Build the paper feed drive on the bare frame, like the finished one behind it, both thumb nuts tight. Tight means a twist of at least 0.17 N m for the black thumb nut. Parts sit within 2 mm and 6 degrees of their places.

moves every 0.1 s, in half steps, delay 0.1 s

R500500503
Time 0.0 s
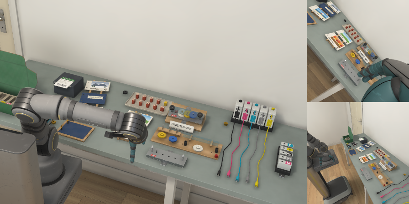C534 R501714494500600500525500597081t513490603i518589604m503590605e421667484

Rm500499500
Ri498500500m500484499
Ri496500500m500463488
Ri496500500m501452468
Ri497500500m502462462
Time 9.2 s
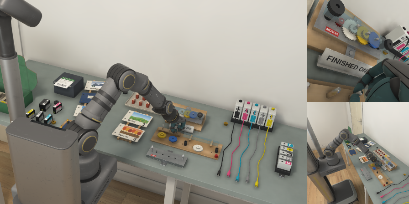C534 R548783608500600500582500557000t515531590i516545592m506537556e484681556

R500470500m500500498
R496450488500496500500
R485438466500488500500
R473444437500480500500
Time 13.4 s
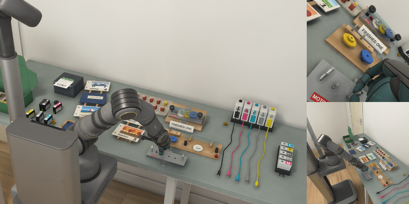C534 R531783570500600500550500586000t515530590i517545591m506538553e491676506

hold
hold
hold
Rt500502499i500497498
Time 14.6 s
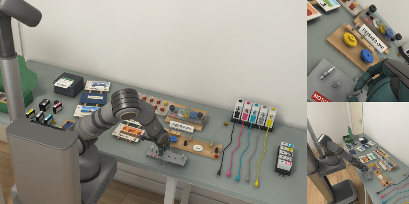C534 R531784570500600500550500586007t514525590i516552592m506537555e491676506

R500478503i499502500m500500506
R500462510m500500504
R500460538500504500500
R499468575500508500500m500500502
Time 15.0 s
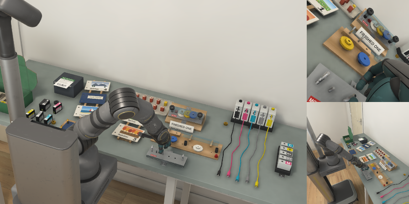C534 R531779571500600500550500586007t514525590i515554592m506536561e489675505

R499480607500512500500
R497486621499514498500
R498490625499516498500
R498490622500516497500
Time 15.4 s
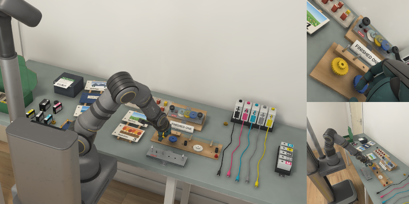C534 R531776591499600499558501582007t514525590i515554592m506536562e485671528

R495492612502514499500
R495494596502510499500
R497500572500508497500
R499506550
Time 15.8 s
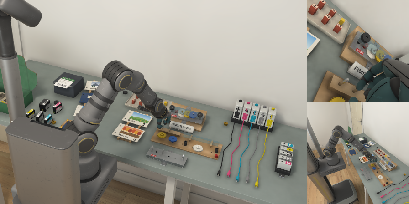C534 R530775608500600500564500577007t514525590i515554592m506536562e481672542

R499506527
hold
hold
hold
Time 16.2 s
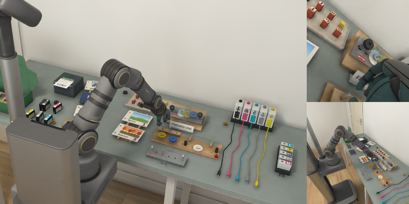C534 R530776613501600500565500576007t514525590i515554592m506536562e479674549

R504516505500500503500
R508532509
R506540508
R504536505
R501522502
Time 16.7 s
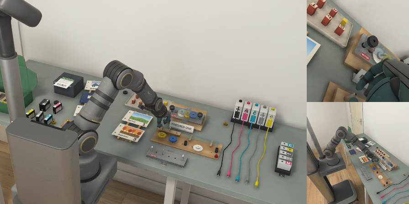C534 R531781614499600499565501576007t514525590i515554592m506536562e482677552

hold
hold
hold
Rt500502500i500497500
Rt500504500i500495500
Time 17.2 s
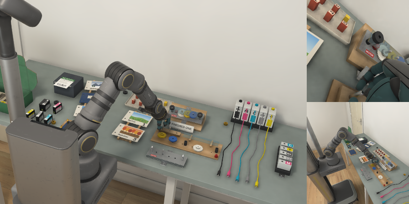C534 R531783614499600500565501576007t514526590i515554592m506536562e482678552

hold
Ri500495500
Rt500502500i501495500
Rt500502500i501495500
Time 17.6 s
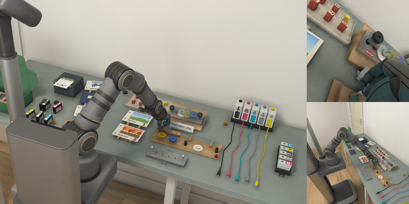C534 R531783614499600500565501576000t514529591i515548592m506536562e482678552

Rt500503500i501495500
Rt500499499i500499499
Rt500502498i500498498m500500499
Rt501504497i501496497m500500497
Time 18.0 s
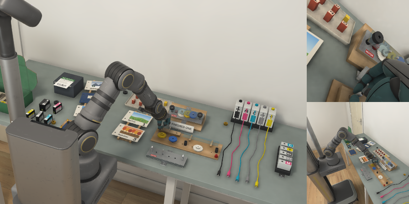C534 R531783614499600500565501576000t514529590i516545592m506536562e482678552

hold
Rm500500497
Rt500502500i500497499m500500497
hold
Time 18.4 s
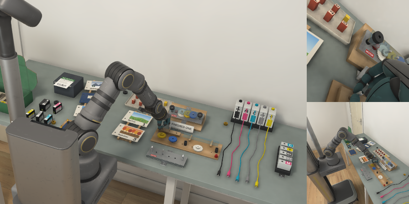C534 R531783614499600500565501576000t515530590i517545591m506536559e482678552

Rm500500497
Rt500503499i500497498
R500496500
R500480500t501504498i501496498m500501499
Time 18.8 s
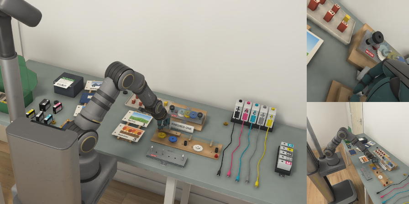C534 R531783614499600500565501576000t514530590i516545592m506536556e482678552

R502460496m500501499
R502442477500502500500
R506434454500506500500m500500499
R510444423500510500500
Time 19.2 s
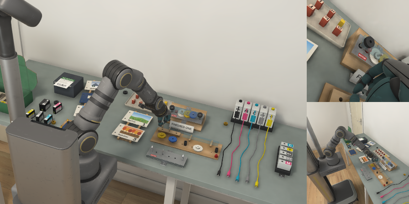C534 R531774610500600500566500575000t515530590i516545592m506537555e480673546

R515462398500512500500
R515482382500512500500t500505498m500500499
R516494377498512501500i500495497
R517504378498512501500m500501499
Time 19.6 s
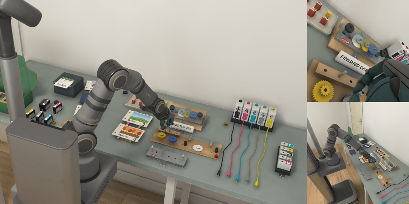C534 R534769591500600500571500570000t515530590i516545592m506537554e477667532

R517510384498512501500t501505498
R515518395500512500500t501504499i501496498
R512526413500510500500t501502499i501497498m500500501
R509536441m500499502
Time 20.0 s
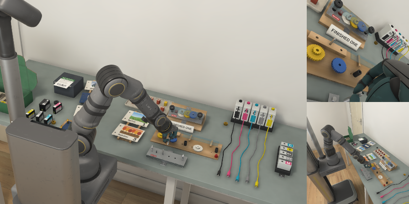C534 R537772572500600500576500565000t515530590i516545592m506538553e478666521

R506540467498504501500m500499503
R503528485i500498499
R502514496
hold
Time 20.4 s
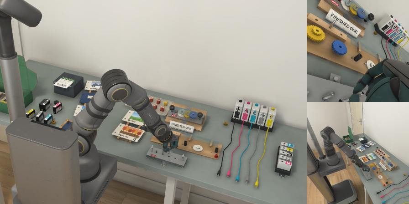C534 R537777567499600500577501564000t515530590i516545592m506537556e482668520

hold
hold
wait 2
R500498503t500503499i500497498
hold
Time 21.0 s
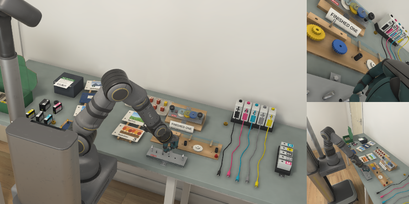C534 R537778567499600499577501564000t515530590i516545592m506537556e482668520

Ri501497498
hold
Rm500500499
hold
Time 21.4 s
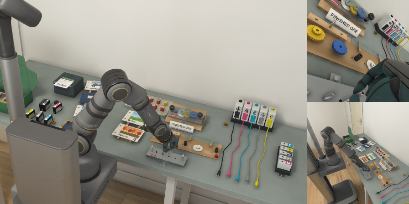C534 R537777567499600499577501564000t515530590i516545592m506537556e482668520

Ri500496498
R501504502t500504499
R503508503
R503512503
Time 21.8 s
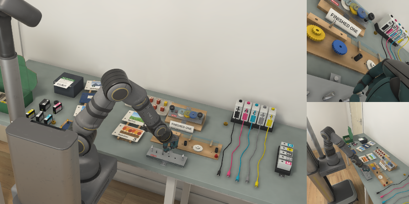C534 R537778567499600499577501564000t515530590i516545592m506537555e482668521

R504514502m500500499
R504512502t501504498
R504510502502500499500
R501508502
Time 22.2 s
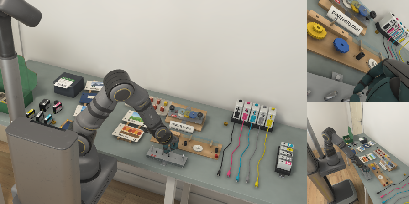C534 R538780568499600499577501564000t515530590i516545592m506537555e484669521

hold
R501504502i501495497m500501499
R501502502
R501502502
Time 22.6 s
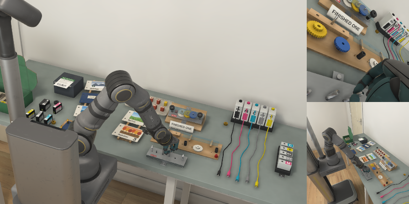C534 R538781568500600500577500564000t515530590i516545592m506537554e485670522

R498504501
hold
hold
hold
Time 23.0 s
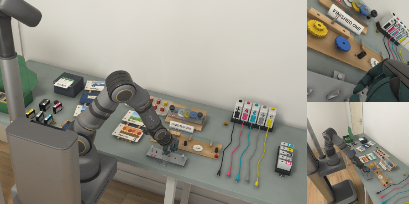C534 R538782568500600500577500564000t515530590i516545592m506538554e485670522

hold
R500502500
hold
R499506498
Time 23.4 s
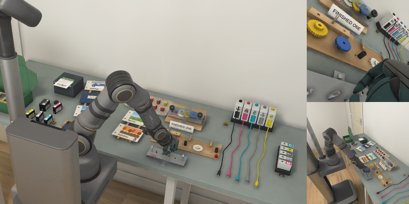C534 R538782568500600500577500564000t515530590i516545592m506538554e485670522

R499510498
hold
hold
hold
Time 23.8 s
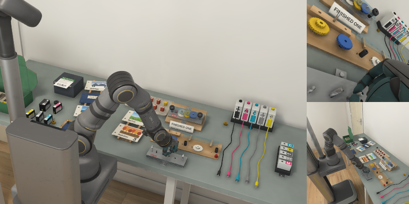C534 R538783568500600500577500564000t515530590i516545592m506538554e486671522

R500500500m500500499
Rt500502499i500498499
Rt500499500i500501500m500500501
Rm500500501
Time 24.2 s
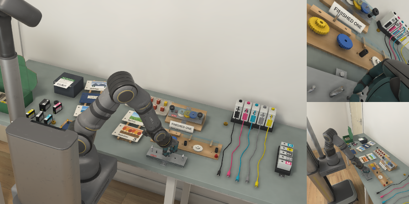C534 R538783568500600500577500564000t515530590i516545592m506538553e486671522

Rt500498500i500502500
Rt500497500i500502500
Rt500496500i499504500
Rt500495500i499507500m500499504
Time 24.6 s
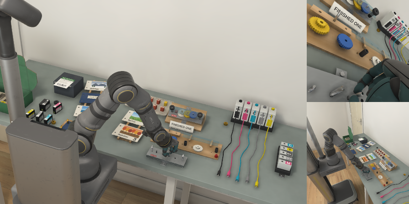C534 R538783567500600500577500564003t515527590i515548592m506538554e486671522

R501494502t500498500m500500505
R500476503
R500462513500498500500m499500505
R501460543498496501500
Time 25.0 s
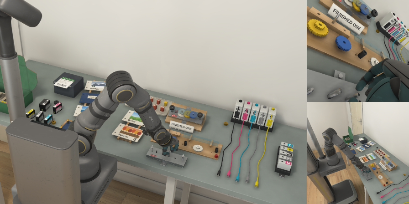C534 R538780568500600500577500564008t515525590i515554592m506538559e484669521

R502470578500494500500m500499503
R501480607500492500500
R502488620500492500500
R501492622500492500500
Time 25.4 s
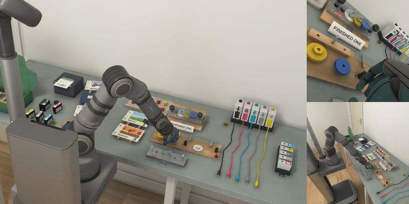C534 R538776582499600500575500567008t515525590i515554592m505537562e482669528

R500494618500492500500
R501494607500492500500
R500498590500494500500
R501504568502496499500
